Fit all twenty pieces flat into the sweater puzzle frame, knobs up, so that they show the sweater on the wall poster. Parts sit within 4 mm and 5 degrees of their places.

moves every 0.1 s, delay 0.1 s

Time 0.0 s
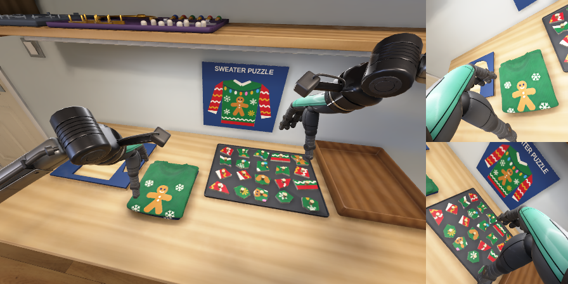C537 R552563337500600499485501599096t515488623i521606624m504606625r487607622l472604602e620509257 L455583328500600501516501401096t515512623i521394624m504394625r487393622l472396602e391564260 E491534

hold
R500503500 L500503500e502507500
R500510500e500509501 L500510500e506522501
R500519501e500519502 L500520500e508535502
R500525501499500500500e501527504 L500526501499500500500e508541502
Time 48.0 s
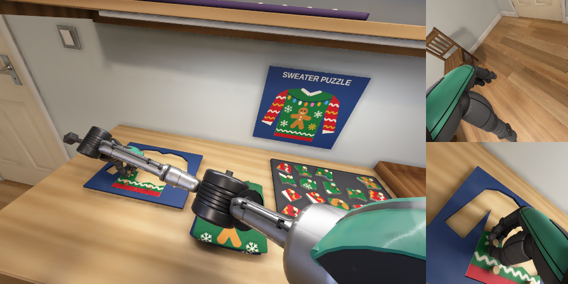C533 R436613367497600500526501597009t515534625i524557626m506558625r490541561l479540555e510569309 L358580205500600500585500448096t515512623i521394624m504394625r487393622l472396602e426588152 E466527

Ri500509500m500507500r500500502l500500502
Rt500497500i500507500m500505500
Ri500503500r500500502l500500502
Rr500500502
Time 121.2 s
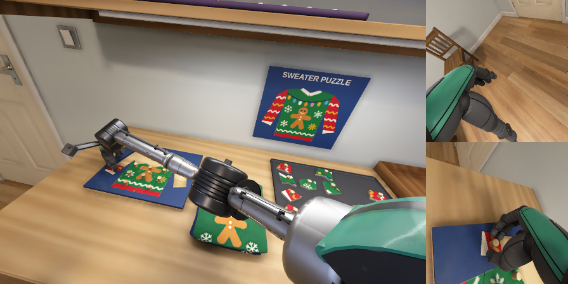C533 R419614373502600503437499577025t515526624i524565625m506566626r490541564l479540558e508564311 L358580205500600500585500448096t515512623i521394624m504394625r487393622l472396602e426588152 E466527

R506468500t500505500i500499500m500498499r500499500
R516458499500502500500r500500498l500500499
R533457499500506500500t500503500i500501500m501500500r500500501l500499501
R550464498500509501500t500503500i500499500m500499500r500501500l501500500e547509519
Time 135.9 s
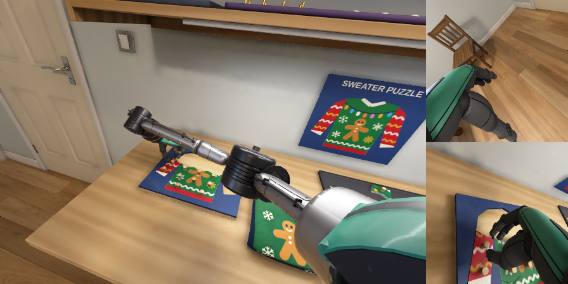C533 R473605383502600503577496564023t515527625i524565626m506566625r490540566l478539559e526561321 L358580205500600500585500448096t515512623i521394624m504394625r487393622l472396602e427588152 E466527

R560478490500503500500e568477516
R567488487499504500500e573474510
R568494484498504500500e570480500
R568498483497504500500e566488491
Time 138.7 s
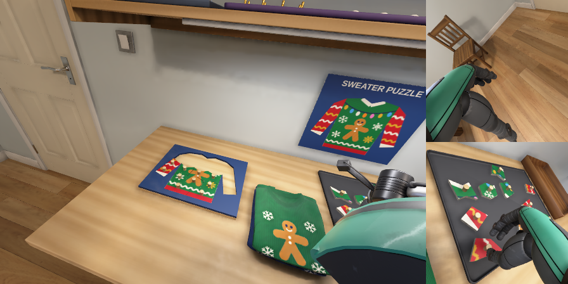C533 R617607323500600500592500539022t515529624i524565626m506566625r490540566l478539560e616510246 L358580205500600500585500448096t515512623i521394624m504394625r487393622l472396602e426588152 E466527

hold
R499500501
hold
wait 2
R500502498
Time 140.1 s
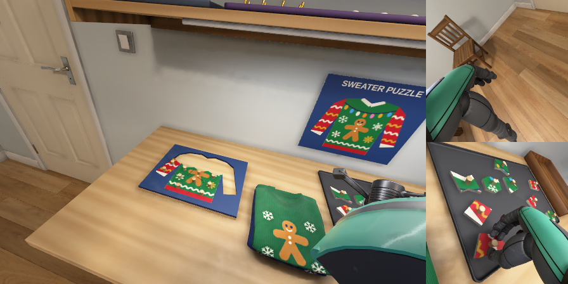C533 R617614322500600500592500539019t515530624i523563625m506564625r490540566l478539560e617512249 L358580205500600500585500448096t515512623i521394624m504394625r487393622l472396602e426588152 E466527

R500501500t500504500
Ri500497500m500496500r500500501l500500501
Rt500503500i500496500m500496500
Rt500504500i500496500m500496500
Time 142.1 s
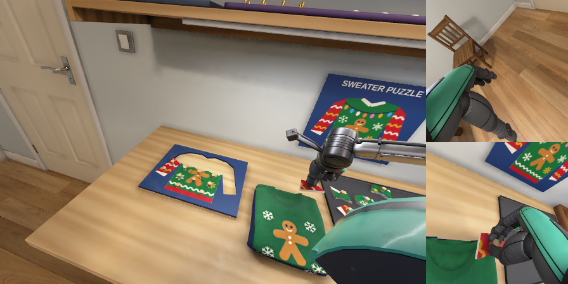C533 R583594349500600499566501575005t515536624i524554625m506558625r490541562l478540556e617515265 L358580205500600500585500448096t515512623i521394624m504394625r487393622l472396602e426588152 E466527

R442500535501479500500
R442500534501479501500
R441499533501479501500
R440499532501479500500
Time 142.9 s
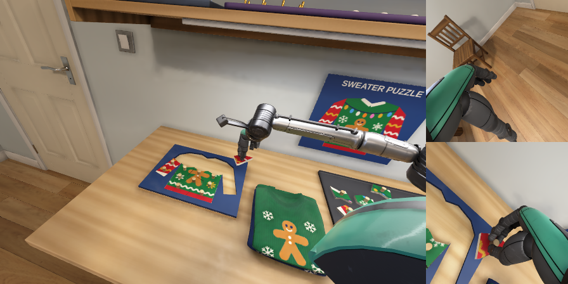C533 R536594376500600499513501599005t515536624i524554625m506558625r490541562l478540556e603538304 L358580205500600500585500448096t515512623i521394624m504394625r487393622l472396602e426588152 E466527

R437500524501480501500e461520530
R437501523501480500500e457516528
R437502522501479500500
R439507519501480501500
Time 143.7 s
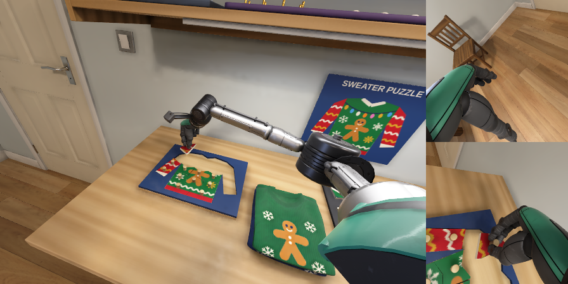C533 R485599394501600498457502590005t515536624i524554625m506558625r490541562l478540556e566553325 L358580205500600500585500448096t515512623i521394624m504394625r487393622l472396602e426588152 E466527

R492518503
R500511502
R501504500501500500500
hold
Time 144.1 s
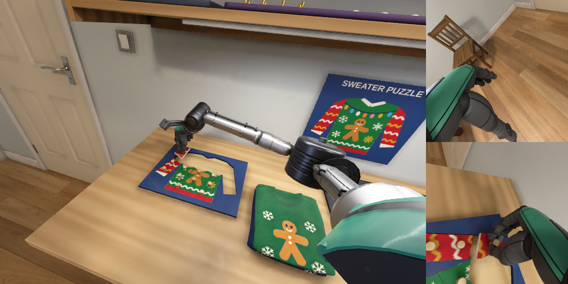C533 R479606395500600499452501588005t515536624i524554625m506558625r490541562l478540556e560556325 L358580205500600500585500448096t515512623i521394624m504394625r487393622l472396602e426588152 E466527

R501500500
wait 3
R501499500
hold
hold
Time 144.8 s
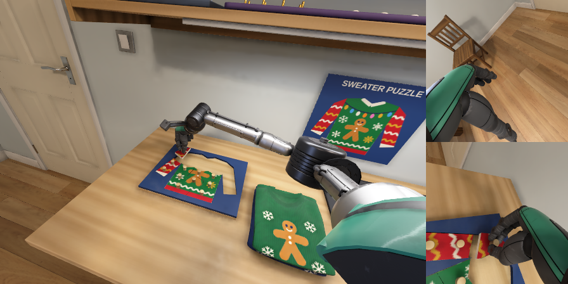C533 R480606395500600499452501588005t515536624i524554625m506558625r490541562l478540556e561556325 L358580205500600500585500448096t515512623i521394624m504394625r487393622l472396602e426588152 E466527

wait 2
Re498510497
Re496519494
Re494521493
Re493521493
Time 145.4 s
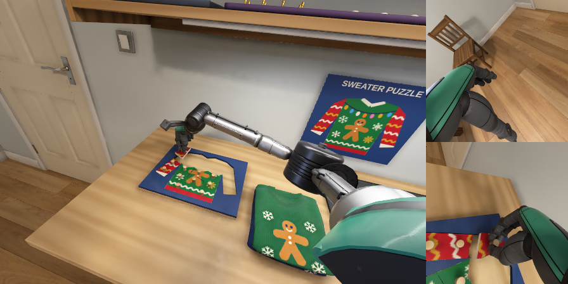C533 R480606395500600499452501588005t515536624i524554625m506558625r490541562l478540556e560560324 L358580205500600500585500448096t515512623i521394624m504394625r487393622l472396602e426588152 E466527

Re492521492
Re490521492
R500500500e488520491
Re487520490
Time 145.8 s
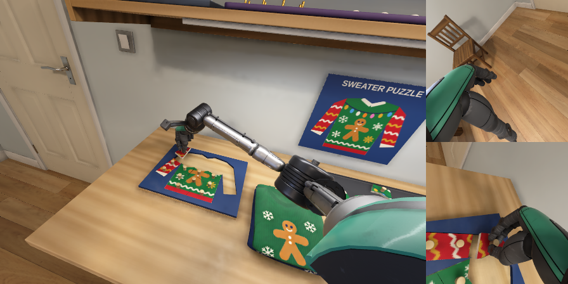C533 R480606395500600499452501588005t516536624i524554625m506558625r490541562l478540556e556568321 L358580205500600500585500448096t515512623i521394624m504394625r487393622l472396602e426588152 E466527

R501500500
hold
hold
hold
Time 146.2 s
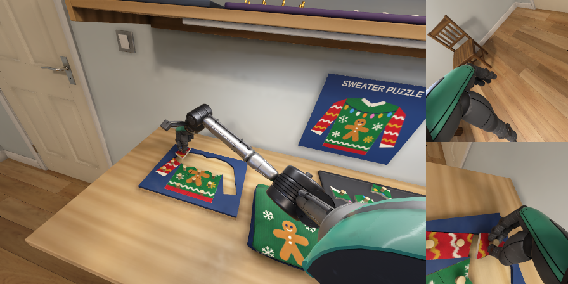C533 R480606395500600499452501588005t516536624i524554625m506558625r490541562l478540556e553574318 L358580205500600500585500448096t515512623i521394624m504394625r487393622l472396602e426588152 E466527

R497504500502502500500
R495509500503504500500
R496510499
R499507499501501499500
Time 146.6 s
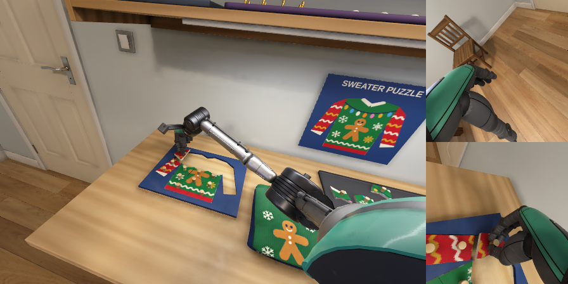C533 R478609396500600502455498589005t516536624i524554625m506558625r490541562l478540556e552575318 L358580205500600500585500448096t515512623i521394624m504394625r487393622l472396602e426588152 E466527

R500506500
R500505500
R500504500
R500504500
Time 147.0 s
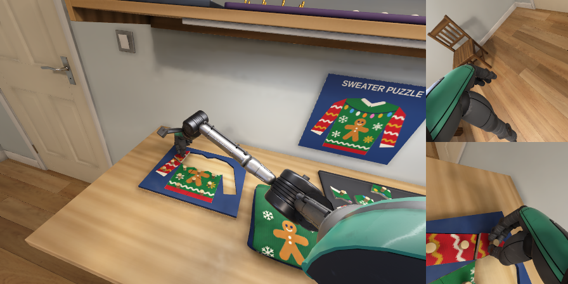C533 R478611396501600503455498589005t516536624i524554625m506558625r490541562l478540556e552575317 L358580205500600500585500448096t515512623i521394624m504394625r487393622l472396602e426588152 E466527

R499504499500499500500
R499504499
R499503500500498501500
R499502500500497501500
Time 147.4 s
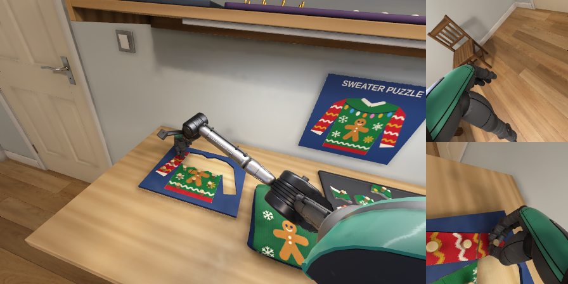C533 R478613395501600503454498589005t516536624i524554625m506558625r490541562l478540556e552576317 L358580205500600500585500448096t515512623i521394624m504394625r487393622l472396602e426588152 E466527

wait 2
Rt499503499i499500500
Rt500501500i499500500m500499500
Rt500499500i500501500m500501500
Rt500498500i501501500m500502500
Rt500498500i501502500m500502500
Rt500497500i500503500m500503500
Rt500494500i500507500m500506500r500500501l500500501
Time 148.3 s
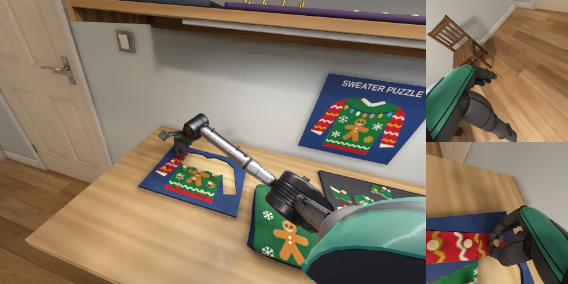C533 R478613395500600503452498588008t515534624i524555625m506559625r490541562l478540556e552576317 L358580205500600500585500448096t515512623i521394624m504394625r487393622l472396602e426588152 E466527

Ri500508500r500500502
Rl501499503
Rt500498500i500504501r500500502
R500498500r500500502
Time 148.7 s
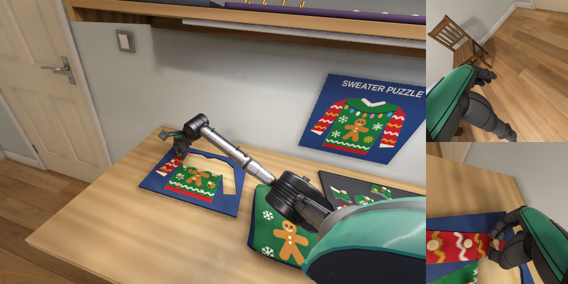C533 R478613395500600503452498588021t515529624i524563625m506565625r490541564l478540557e552576317 L358580205500600500585500448096t515512623i521394624m504394625r487393622l472396602e426588152 E466527

R500488500
R503477499
R514468495500503500500
R528465490500505500500
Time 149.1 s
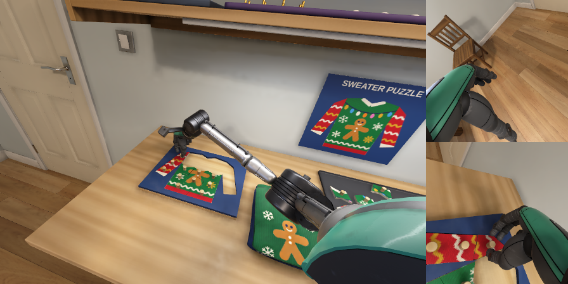C533 R478608395500600503452498588023t515528624i524565626m506565626r490541565l479539559e553575318 L358580205500600500585500448096t515512623i521394624m504394625r487393622l472396602e426588151 E466527

R544471484500508500500
R556479480499511500500
R562488477499512500500
R564493477499512500500
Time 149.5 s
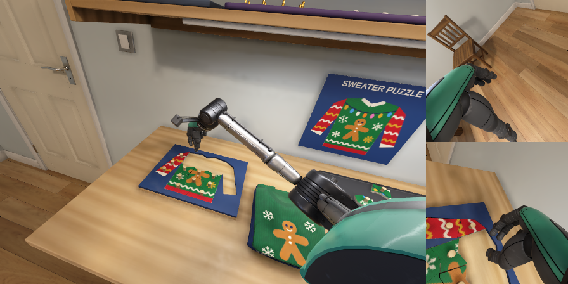C533 R495596389500600503463497593023t515528624i524565626m506565626r490541566l479539559e568573315 L358580205500600500585500448096t515512623i521394624m504394625r487393622l472396602e426588152 E466527

R565498476498512500500
R564499477498512500500
R556500479499511500500e548474470
R548500481499509499500e529499468
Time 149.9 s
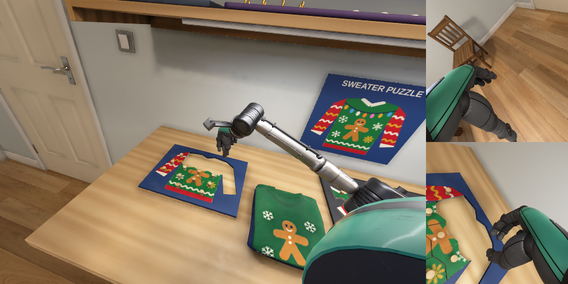C533 R522594379500600503480497598023t515528624i524565626m506565626r490541566l479539559e594566304 L358580205500600500585500448096t515512623i521394624m504394625r487393622l472396602e426588152 E466527

R548501481498509499500e516521463
R556501479498511500500e512529456
R563501477499512499500
R566501476499513499500
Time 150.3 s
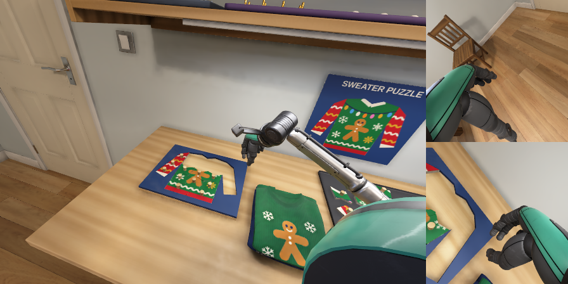C533 R542594370499600502493498600023t515528624i524565626m506565626r490541566l479539559e603572287 L358580205500600500585500448096t515512623i521394624m504394625r487393622l472396602e427588152 E466527

R566501476499513499500
R566501475499513499500
R565501475499513499500
R565501475499512499500
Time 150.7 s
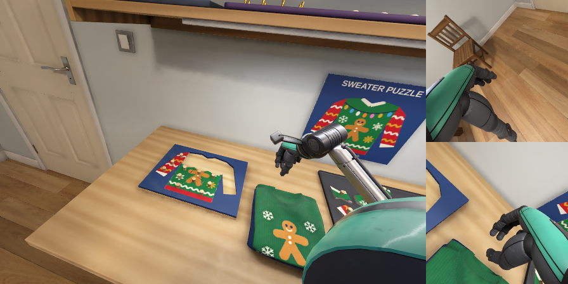C533 R570594360499600502512498599023t515528624i524565626m506565626r490541566l479539559e604581266 L358580205500600500585500448096t515512623i521394624m504394625r487393622l472396602e426588152 E466527

R565502475499512499500e497504464
R565504475498513499500e498501467
R564506476499513499500
R561510477499512499500
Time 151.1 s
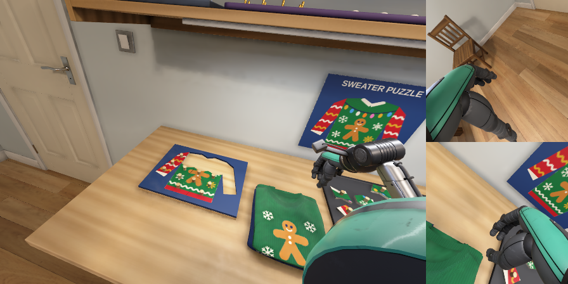C533 R596595350499600501529499596023t515528624i524565626m506565626r490541566l479539559e602584250 L358580205500600500585500448096t515512623i521394624m504394625r487393622l472396602e426588152 E466527

R555514479499510499500
R543519483499508500500
R530522487499506500500
R516521493500504499500
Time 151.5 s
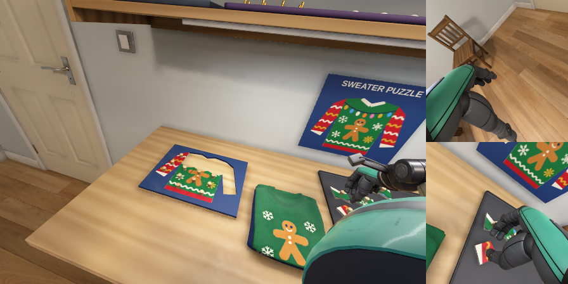C533 R619600341499600500543500590023t515528624i524565626m506565626r490541566l479539559e599586242 L358580205500600500585500448096t515512623i521394624m504394625r487393622l472396602e426588152 E466527

R506517498
R502509500
hold
hold
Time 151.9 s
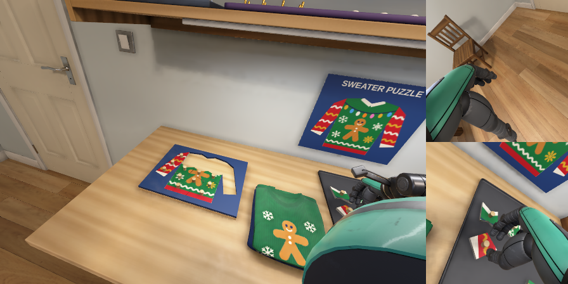C533 R624607339500600500546500589023t515528624i524565626m506565626r490541566l479539559e597587239 L358580205500600500585500448096t515512623i521394624m504394625r487393622l472396602e426588152 E466527

R498502501
R497505502
R498507502
R499508501
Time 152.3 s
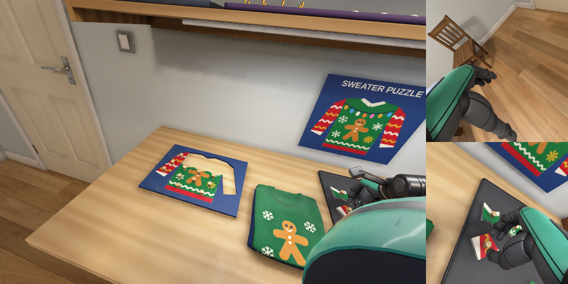C533 R623609340500600500546500589023t515528624i524565626m506565626r490541566l479539559e597587239 L358580205500600500585500448096t515512623i521394624m504394625r487393622l472396602e426588152 E466527

R499510501
R499511500t500503500i500497500m500497500
R500509500t500504499i499497499m500498499
R500505500m500498499r500500498l500500498
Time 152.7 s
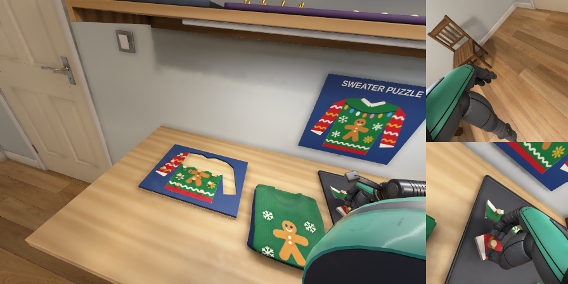C533 R623613340500600500546500589020t515529624i524564626m506564626r490541566l479539559e596588238 L358580205500600500585500448096t515512623i521394624m504394625r487393622l472396602e426588152 E466527

R500502500t500504500i500495500m500496500r500499501l500500501
Rt500502501i500497501l500500501
Ri500496501m500496501
Rt500503500i500494500m500495500
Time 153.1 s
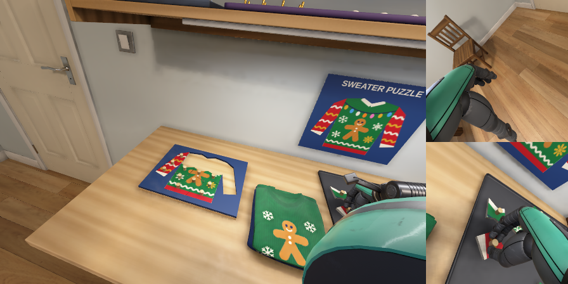C533 R623614340500600500546500589012t515533624i524560626m506560625r490540566l479539560e595589238 L358580205500600500585500448096t515512623i521394624m504394625r487393622l472396602e426588152 E466527

Rt500505500i500493500m500495500
Ri500493500m500494500
Rt500502499i500498499m500499499
R500498500t500504498i499498498m500498498r500501498l500500498
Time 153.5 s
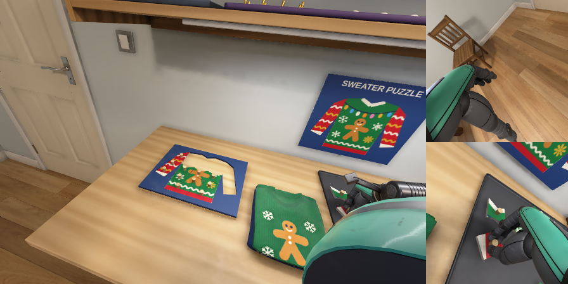C533 R623614340500600500546500589006t515534625i524554627m506556626r490540566l479539560e595589238 L358580205500600500585500448096t515512623i521394624m504394625r487393622l472396602e426588152 E466527

R500488500m500499498r500500497
R498476500500499500500l500500497
R488467502500495500500t500503499r500500497
R474464505499491500500e513490508
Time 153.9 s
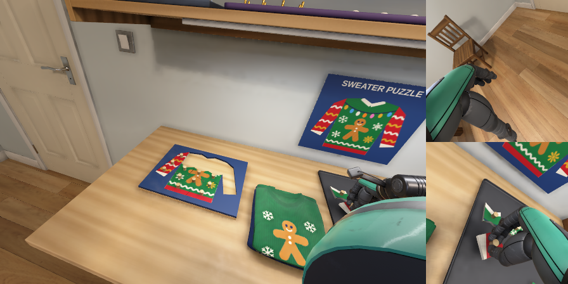C533 R622607340500600500545500589005t515535624i523554625m507556625r491540564l479539557e596588239 L358580205500600500585500448096t515512623i521394624m504394625r487393622l472396602e426588152 E466527

R457469508499484500500
R443478510500479500500
R436487511500477501500
R435492512500476501500
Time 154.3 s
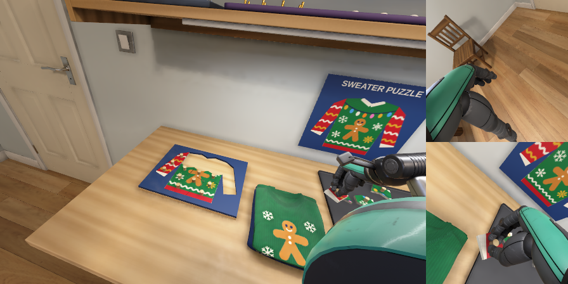C533 R602596344501600500521500598006t515535624i523554625m507556625r491540562l479539557e601585243 L358580205500600500585500448096t515512623i521394624m504394625r487393622l472396602e426588152 E466527

R434496512500475500500
R434498512500475500500
R434500512500475501500e508492529
R434500512500475501500
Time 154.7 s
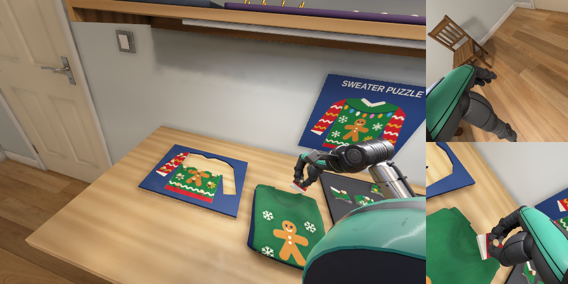C533 R578594348501600500490500600006t515535624i523554625m507556625r491540562l479539557e603583252 L358580205500600500585500448096t515512623i521394624m504394625r487393622l472396602e426588152 E466527

R433501512500475501500
R434503512500476501500
R437506512500477501500
R441509511501478501500
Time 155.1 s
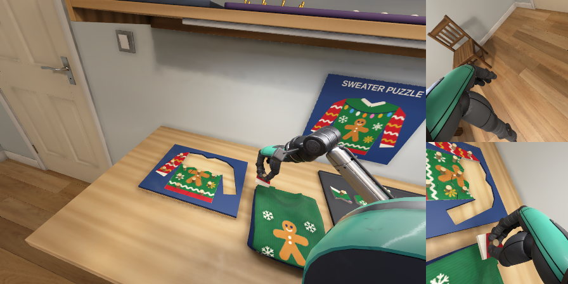C533 R546596353501600499451502587006t515535624i523554625m507556625r491540562l479539557e606578268 L358580205500600500585500448096t515512623i521394624m504394625r487393622l472396602e426588152 E466527

R452514509501482501500
R463518507500487502500
R478519504500492502500
R491517502
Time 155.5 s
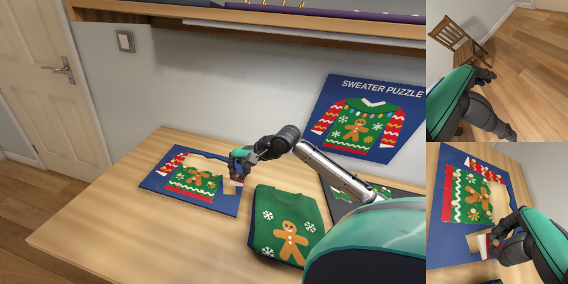C533 R528602356501600499432502573006t515535624i523554625m507556625r491540562l479539557e605572284 L358580205500600500585500448096t515512623i521394624m504394625r487393622l472396602e426588152 E466527

R498511501501499501500
hold
hold
hold
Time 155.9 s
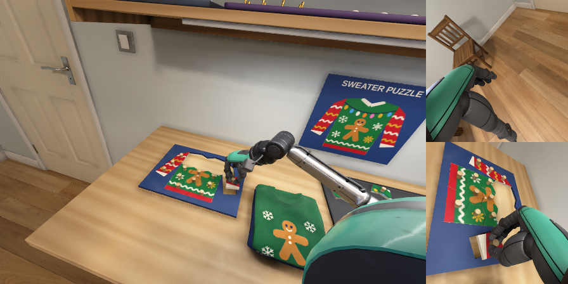C533 R526606357500600499431501572006t515535624i523554625m507556625r491540562l479539557e604572284 L358580205500600500585500448096t515512623i521394624m504394625r487393622l472396602e426588152 E466527

hold
R498501499501498500500
R496502498502496501500
R496505497502496501500e502499497
R497507498502497500500
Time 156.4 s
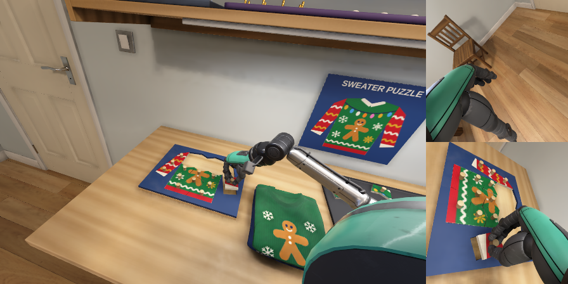C533 R525607356500600501428499570006t515535624i523554625m507556625r491540562l479539557e604573284 L358580205500600500585500448096t515512623i521394624m504394625r487393622l472396602e426588152 E466527

R499508499
R500507500
R500506500
R500504500
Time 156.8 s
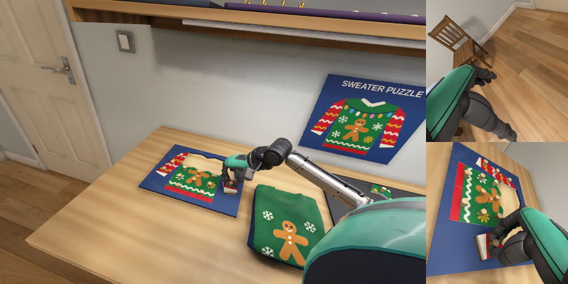C533 R525610356500600503427498568006t515535624i523554625m507556625r491540562l479539557e605573283 L358580205500600500585500448096t515512623i521394624m504394625r487393622l472396602e426588152 E466527

R500504500
R500504500
R500504499
R500504499
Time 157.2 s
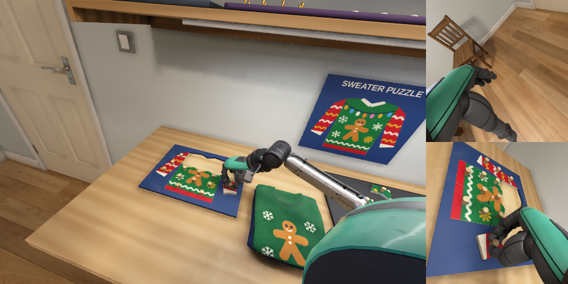C533 R525612356500600503427498568006t515535624i523554625m507556625r491540562l479539557e605573282 L358580205500600500585500448096t515512623i521394624m504394625r487393622l472396602e426588152 E466527

R500503500
R501502500
hold
hold
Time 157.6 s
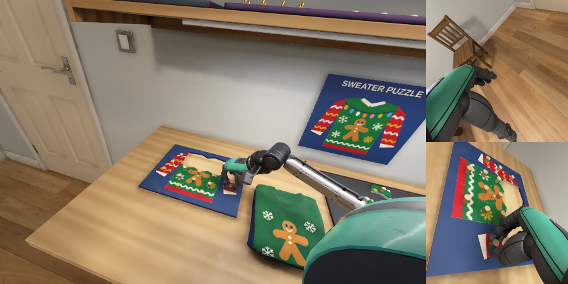C533 R525613356500600503427498568006t515535624i523554625m507556625r491540562l479539557e605574282 L358580205500600500585500448096t515512623i521394624m504394625r487393622l472396602e426588152 E466527

R500500500
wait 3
Rt500502500i500499500m500499500
Rt500499500i500499500m500499500
Ri500501500m500501500
Rt500498500i500502500m500502500
Rt500498500i500503500m500503500
Rt500496500i500504500m500503500
Rt500492500i500509500m500507500r500500502l500500501
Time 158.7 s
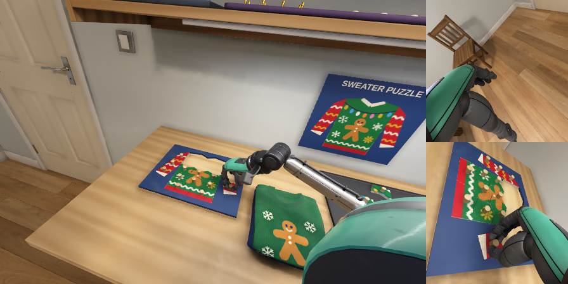C533 R525613356500600503427498568009t515534624i524556625m507558625r491540562l479539557e605574282 L358580205500600500585500448096t515512623i521394624m504394625r487393622l472396602e426588152 E466527

Rt500491500l500500502
Rt500492500
Rr500500502l500500502
R500494500t500497501
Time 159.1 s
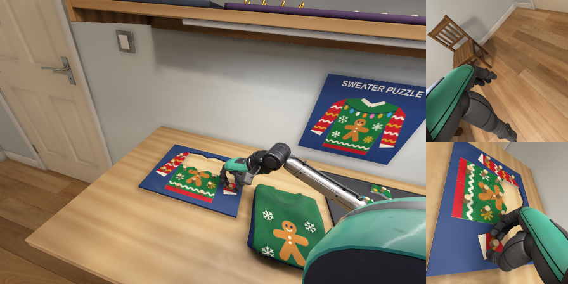C533 R525613356500600503427498568024t515526624i524565625m507565625r491540564l478539558e605574282 L358580205500600500585500448096t515512623i521394624m504394625r487393622l472396602e426588152 E466527

R500482500
R500467501t500503501
R500455502t500505500r499500501
R500454508499500500500t500505500
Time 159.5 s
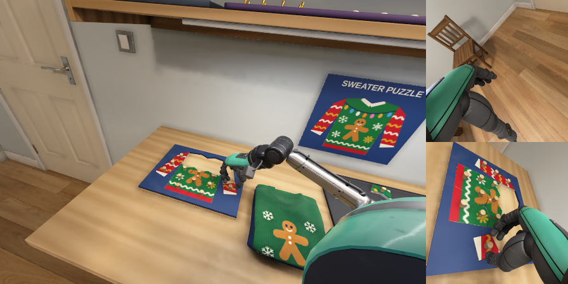C533 R525608356500600503427498568028t515523625i524565625m507565625r491540565l478539559e605572283 L358580205500600500585500448096t515512623i521394624m504394625r487393622l472396602e426588152 E466527

R500462517498501500500
R500476522
R500489522499501500500
R500497516499501500500l501500500
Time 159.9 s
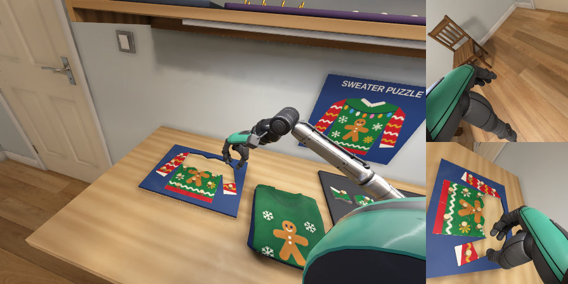C533 R525590362500600501428499569022t515528625i524565625m507565625r490540566l478539559e604564292 L358580205500600500585500448096t515512623i521394624m504394625r487393622l472396602e426588152 E466527

hold
R500500501
hold
hold
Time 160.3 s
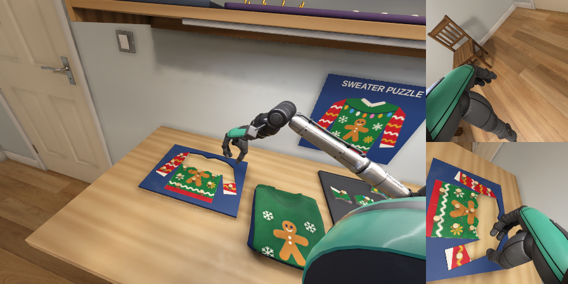C533 R525589366500600500428500570022t515528625i524565625m507565625r490540566l479539559e604561295 L358580205500600500585500448096t515512623i521394624m504394625r487393622l472396602e426588152 E466527

hold
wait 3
R499500500 B498498498
B491492491
B481483483
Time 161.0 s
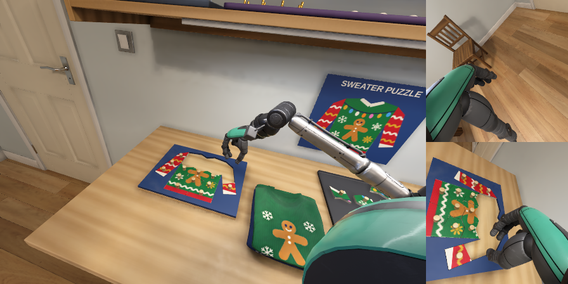C533 R525590366500600500428500570022t515528625i524565625m507565625r490540566l479539559e604561296 L358580205500600500585500448096t515512623i521394624m504394625r487393622l472396602e427588151 E466527

B474477477
B472475475
B474478477
B482484484
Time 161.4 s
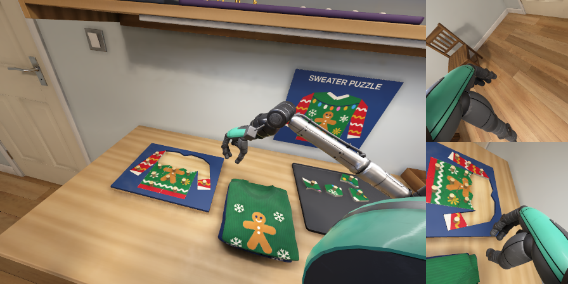C533 R524590366500600500428500570022t515528625i524565625m507565625r490540566l479539559e600561297 L358579205499600500585501448096t515512623i521394624m504394625r487393622l472396602e424588151 E466527

B492493493
hold
hold
hold
